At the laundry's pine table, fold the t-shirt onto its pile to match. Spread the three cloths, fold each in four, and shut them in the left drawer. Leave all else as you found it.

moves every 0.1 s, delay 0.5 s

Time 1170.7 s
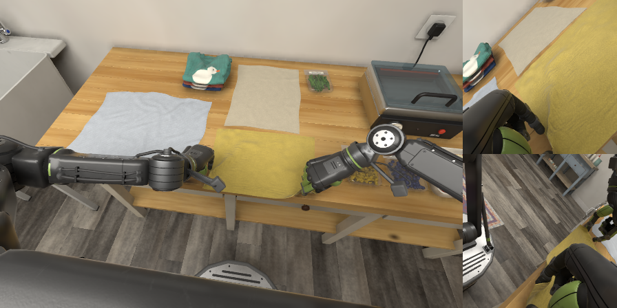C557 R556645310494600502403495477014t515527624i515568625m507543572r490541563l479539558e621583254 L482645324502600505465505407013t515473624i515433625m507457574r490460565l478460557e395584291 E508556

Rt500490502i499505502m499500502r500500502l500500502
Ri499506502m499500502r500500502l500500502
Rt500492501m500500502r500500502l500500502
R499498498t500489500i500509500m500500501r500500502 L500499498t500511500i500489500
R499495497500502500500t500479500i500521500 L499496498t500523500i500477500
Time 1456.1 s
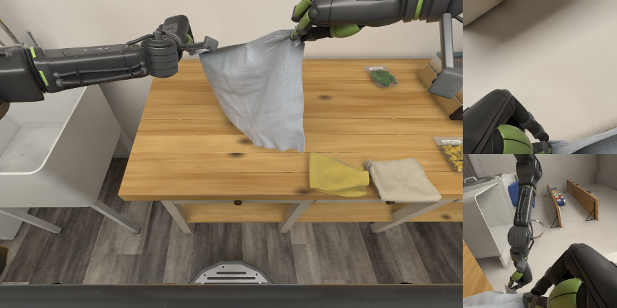C557 R526549336469570564406465492000t515538626i517551625m506545563r490543556l478542551e625537265 L472591397513579560510559420000t515461625i516447626m507455563r490457556l478458551e407551300 E500556

R488491515502507500500e482483518 L517524494496507496500
R487491516502507500500e480484519 L519524493495507496500
R486492516502507500500 L519523493495506497500
R487492515502506500500 L518521493496506497500
R489493513502505500500 L515517493497505497500
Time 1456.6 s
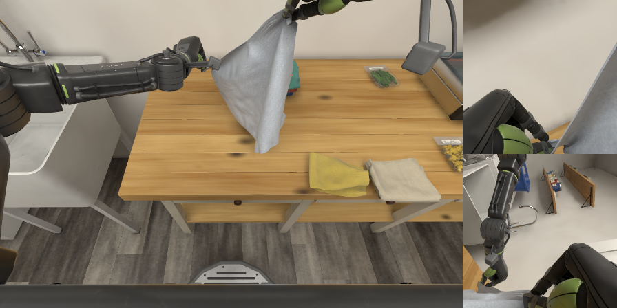C557 R523544344476569568406466502000t515538626i517551625m506545563r490543556l478542551e620530270 L480605396523583551502552415000t515461625i516447626m507455563r490457556l478458551e410557302 E500556

R491494508501504500500 L511513494498504498500
R494496504501503500500 L507509495499502499500
R497496501 L502505497499501500500
hold
hold
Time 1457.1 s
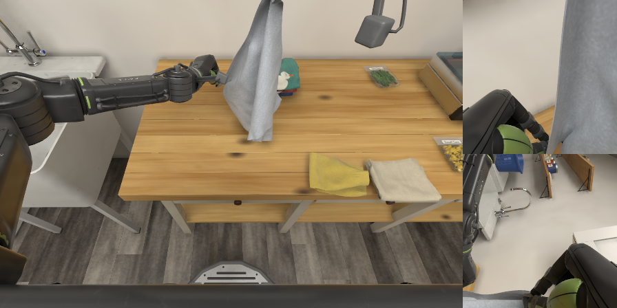C557 R517540354485567572407466512000t515538626i517551625m506545563r490543556l478542551e612522276 L491617393534585540495544411000t515461625i516447626m507455563r490457556l478458551e415564303 E500556

hold
Lt502479492
Lt502486495i503514495m500500502r500501501l501501501
Lt501502498i500497499m500501506r500502503l501503503
Lt500516499i498483499m500503508r500503506l501502507
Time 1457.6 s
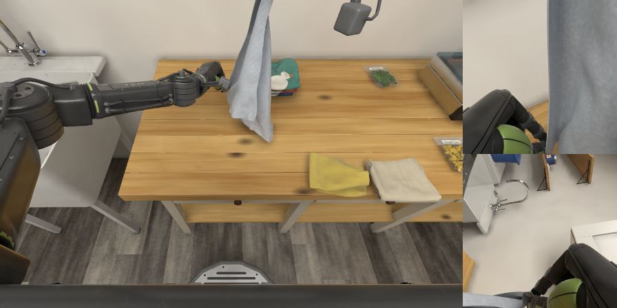C557 R514538357488567573407466516000t515538626i517551625m506545563r490543556l478542551e609520279 L494621392538585536492542410000t515461625i516447626m507455563r490457556l478458551e417566304 E500556

Lt499520500i497480499m499501509r500502508l500501504
L500500498t499518500i498483499m500500503l500500502
Lt499507500i499493500m500500502r500499503l500500502
Lt500501500i500499500m500499502r500500502
Lr500500501
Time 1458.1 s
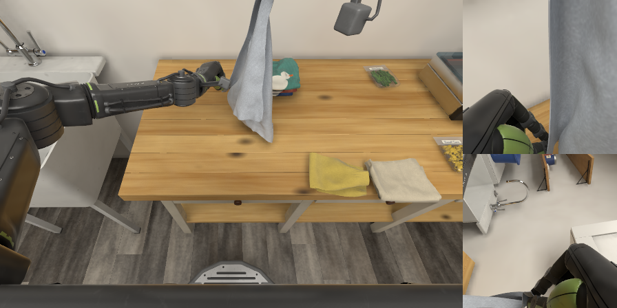C557 R514538357488567574408465516000t515538626i517551625m506545563r490543556l478542551e609520279 L494621392538585536492542410000t517461624i517445626m507456567r490459558l479460553e417566304 E500556

Ll500500501
hold
Ll501500501
hold
hold
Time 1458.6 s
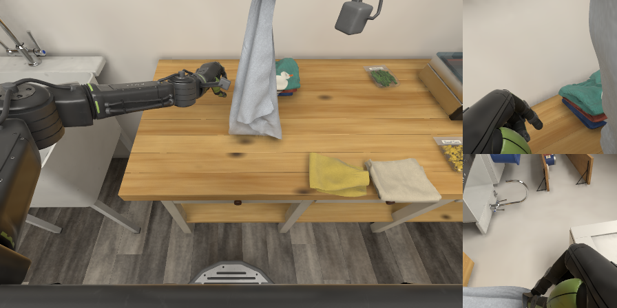C557 R514538357488566574408465516000t515538626i517551625m506545563r490543556l478542551e609520279 L494621392537585536492542410024t515480624i515426625m506457573r490460566l478461558e417566304 E500556

hold
hold
L495499497500501501500e506495503
L489498495500502502500
L481497493500504504500
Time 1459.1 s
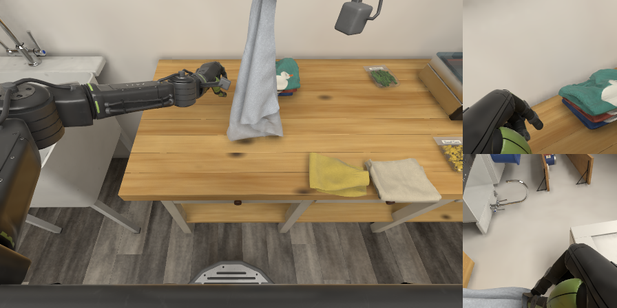C557 R514538357488566574408465516000t515538626i517551625m506545563r490543556l478542551e609520279 L494621392537585536492542410024t515480624i515426625m506456574r490460566l479461559e417566304 E500556

L474497490499505506500
L470495488499507507500
L469494486499508508500
L472494485499508508500
L476494483499508508500
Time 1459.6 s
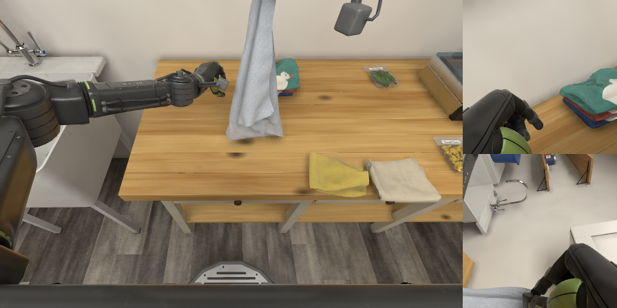C557 R514538357488566574408465516000t515538626i517551625m506545563r490543556l478542551e609520279 L492621391537586536490542410024t515480624i515426625m506456574r490460566l479461559e416564303 E500556

L482495481499508508500
L488495480500508508500
L493495479502508510500e503477499
L498495477504509512500
L500495475506509514500
